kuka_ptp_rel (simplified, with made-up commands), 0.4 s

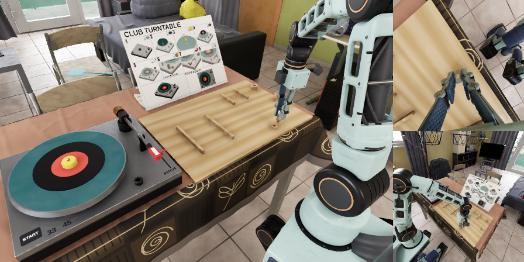R joints 14 11 -34 114 8 56 -111, 320 -284 73, 1 -1 -100, -86 51 -1, 16. Torso joints 147. Base. Camera 39 476 583, 52 -58 -63, -73 -69 2

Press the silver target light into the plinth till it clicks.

PTP_REL {A1 -5.91, A2 -7.12, A3 4.57, A4 -0.63, A5 -5.27, A6 6.32, A7 -0.83}
GRIP(0.9)
